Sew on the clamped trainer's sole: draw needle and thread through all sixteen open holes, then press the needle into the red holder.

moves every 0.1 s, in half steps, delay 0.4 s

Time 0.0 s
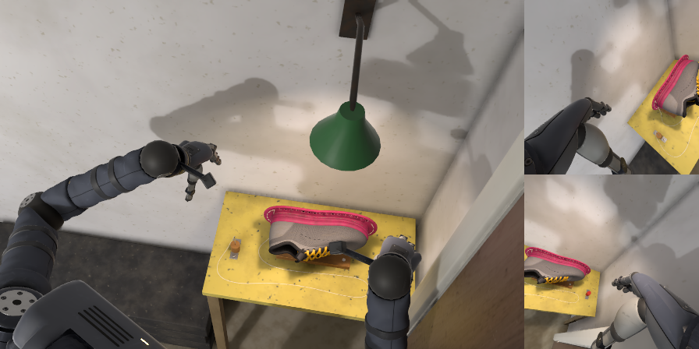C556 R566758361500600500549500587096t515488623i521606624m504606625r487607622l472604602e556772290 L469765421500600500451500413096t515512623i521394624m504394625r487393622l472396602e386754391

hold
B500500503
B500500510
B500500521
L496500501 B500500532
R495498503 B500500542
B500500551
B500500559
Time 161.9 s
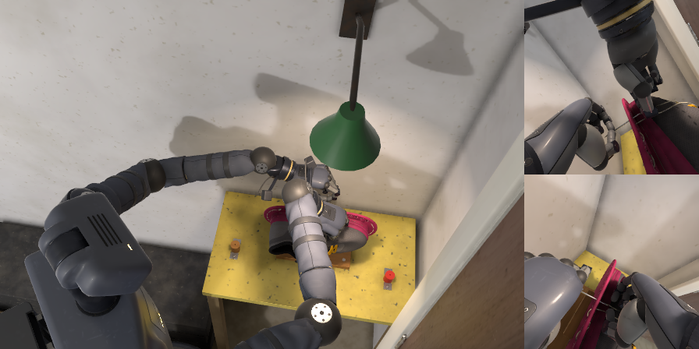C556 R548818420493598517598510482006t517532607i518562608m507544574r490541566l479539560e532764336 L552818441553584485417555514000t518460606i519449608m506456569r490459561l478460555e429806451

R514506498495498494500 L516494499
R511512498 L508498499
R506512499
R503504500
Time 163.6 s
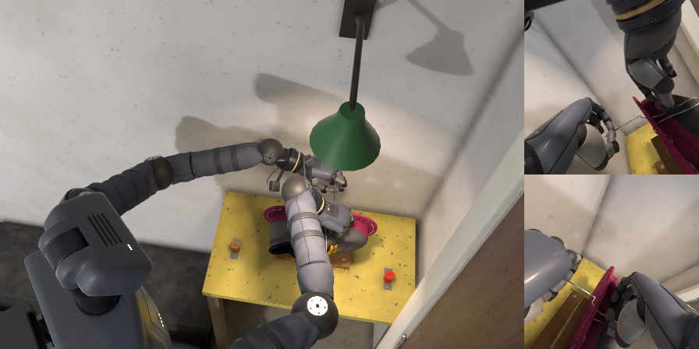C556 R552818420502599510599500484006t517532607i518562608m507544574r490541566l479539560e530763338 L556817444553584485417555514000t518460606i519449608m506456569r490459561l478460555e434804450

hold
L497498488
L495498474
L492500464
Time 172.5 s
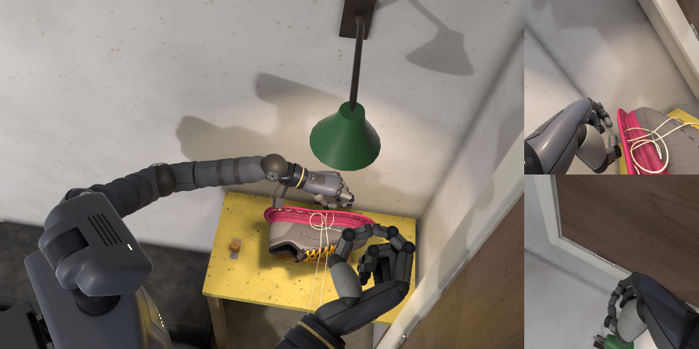C556 R535636322506472596600498494000t517539606i520551607m506544568r490541560l479540554e530725256 L559817432553584485417555514005t518467606i518439608m506456574r490460566l479461560e436807447

R492424457524500495500e486466512
R494442468517500498500
R496462479511500498500i500499499
R497482490
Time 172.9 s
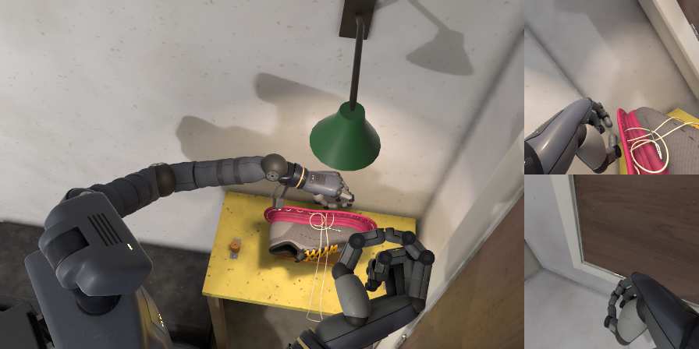C556 R533616311505453588600496493000t517539606i520551607m506544568r490541560l479540554e528717260 L559817432553584485417555514005t518467606i518439608m506456574r490460566l479461560e436807447

R500494497503500500500
hold
hold
R501516508497500500500m500499501 L499482502
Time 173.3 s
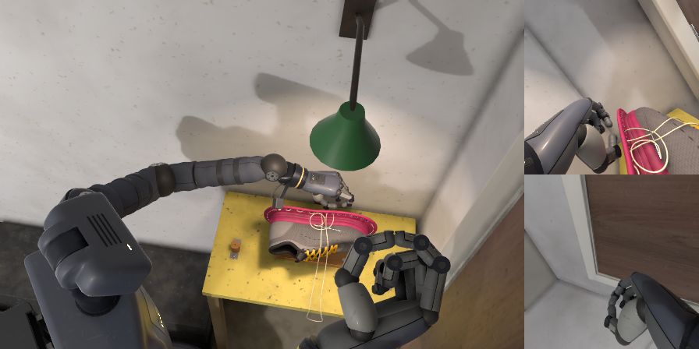C556 R532607306504446584600495493000t517539606i520551607m506544568r490541560l479540554e526712261 L559817432553584485417555514005t518467606i518439608m506456574r490460566l479461560e436807447

R503534520492500501500t501499500i500502500m500500502r500500502l500500501 L500464503
R504554531483500502500t500495501i499507501m500499504r500498503l501499502 L502446504
R507570540479500504500t500492502i499510501m500499504r500499505l501498503 L500440503
R508582546476500505500t500494500i499509500m500499504r500499503l501499503e510536480 L500448500500494503500
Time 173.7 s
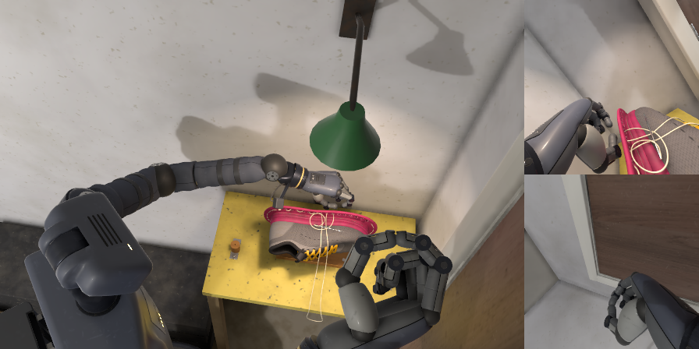C556 R532608307504446584600495493000t517539606i520551607m506544568r490541560l479540554e526713261 L558816432553584485417555513005t518467606i518439608m506456574r490460566l479461560e436806447

R508588549475500504500i499505500m500500502r500500502l500500502e508536479 L498462496499488504500
R507588550472500504500m500501502r500500502e509534482 L498480489497480508500
R509588552472500504500r500500501l500501501 L498496486496472512500
R509588552472500504500 L498504483496468512500
